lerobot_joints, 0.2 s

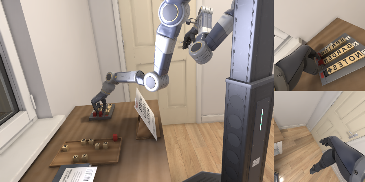R joints -66 49 72 128 -37 -97 -36, 422 -165 335, 0 0 -100, 100 0 0, 96, tips 15 -12 123, 21 106 124, 4 106 125, -13 107 122, -28 104 102. L joints 34 22 -14 60 -22 -55 50, 506 471 43, 0 0 -100, -48 -87 0, 6, tips 15 -31 124, 16 -60 125, 7 -45 63, -10 -42 56, -22 -41 51. Torso joints 689. Base. Camera -587 724 550, 85 -40 -34, -46 -88 -10
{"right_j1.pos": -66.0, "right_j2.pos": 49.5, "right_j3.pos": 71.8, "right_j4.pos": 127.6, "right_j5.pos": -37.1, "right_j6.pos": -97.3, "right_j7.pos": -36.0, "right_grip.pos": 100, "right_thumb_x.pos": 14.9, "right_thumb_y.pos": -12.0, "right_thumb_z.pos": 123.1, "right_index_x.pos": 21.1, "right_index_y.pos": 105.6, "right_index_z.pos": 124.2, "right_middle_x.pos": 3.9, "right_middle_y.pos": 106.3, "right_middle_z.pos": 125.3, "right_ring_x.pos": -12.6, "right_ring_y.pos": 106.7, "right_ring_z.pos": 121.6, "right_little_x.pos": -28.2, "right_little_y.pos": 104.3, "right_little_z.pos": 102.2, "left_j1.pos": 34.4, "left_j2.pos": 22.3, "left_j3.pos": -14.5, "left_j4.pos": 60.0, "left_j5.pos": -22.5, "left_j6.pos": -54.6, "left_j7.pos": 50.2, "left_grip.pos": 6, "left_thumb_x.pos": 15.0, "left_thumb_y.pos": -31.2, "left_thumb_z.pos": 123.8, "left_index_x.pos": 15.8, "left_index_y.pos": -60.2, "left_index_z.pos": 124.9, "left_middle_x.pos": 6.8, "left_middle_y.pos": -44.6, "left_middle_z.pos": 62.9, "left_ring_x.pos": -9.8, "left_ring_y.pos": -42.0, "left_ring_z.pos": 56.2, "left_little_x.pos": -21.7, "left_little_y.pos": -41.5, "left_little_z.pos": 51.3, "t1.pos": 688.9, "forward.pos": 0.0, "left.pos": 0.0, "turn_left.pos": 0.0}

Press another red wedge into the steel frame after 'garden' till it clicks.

{"right_j1.pos": -66.0, "right_j2.pos": 49.5, "right_j3.pos": 71.7, "right_j4.pos": 127.3, "right_j5.pos": -37.3, "right_j6.pos": -97.2, "right_j7.pos": -35.9, "right_grip.pos": 100, "right_thumb_x.pos": 14.9, "right_thumb_y.pos": -12.0, "right_thumb_z.pos": 123.1, "right_index_x.pos": 21.1, "right_index_y.pos": 105.6, "right_index_z.pos": 124.3, "right_middle_x.pos": 3.9, "right_middle_y.pos": 106.3, "right_middle_z.pos": 125.3, "right_ring_x.pos": -12.6, "right_ring_y.pos": 106.7, "right_ring_z.pos": 121.6, "right_little_x.pos": -28.2, "right_little_y.pos": 104.3, "right_little_z.pos": 102.2, "left_j1.pos": 34.3, "left_j2.pos": 22.7, "left_j3.pos": -14.5, "left_j4.pos": 58.1, "left_j5.pos": -22.9, "left_j6.pos": -53.3, "left_j7.pos": 51.0, "left_grip.pos": 0, "left_thumb_x.pos": 17.0, "left_thumb_y.pos": -48.3, "left_thumb_z.pos": 118.6, "left_index_x.pos": 18.7, "left_index_y.pos": -43.6, "left_index_z.pos": 119.3, "left_middle_x.pos": 6.7, "left_middle_y.pos": -44.6, "left_middle_z.pos": 62.8, "left_ring_x.pos": -9.9, "left_ring_y.pos": -42.2, "left_ring_z.pos": 55.9, "left_little_x.pos": -21.3, "left_little_y.pos": -41.5, "left_little_z.pos": 51.3, "t1.pos": 688.8, "forward.pos": 0.0, "left.pos": -0.1, "turn_left.pos": 0.0}
